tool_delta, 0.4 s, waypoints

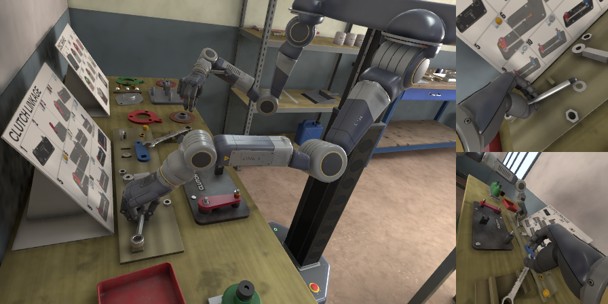R -77 397 935, -11 88 -46, -22 -47 -85, 24, tips 15 27 125, 23 66 126, 6 66 125, -10 40 66, -21 39 59. L -136 509 498, -3 100 -1, 99 3 16, 7, tips 15 -35 124, 24 -56 126, 6 -57 126, -10 -41 57, -22 -41 52. Base. Camera 527, 8 51 85, 99 -15 0

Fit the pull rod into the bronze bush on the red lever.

R500500500500500500501t500500500i500501500m500501500r500500500l500500500 L505507462500501498493t501488496i499507498m500505498r499499499l500499499 B500500500
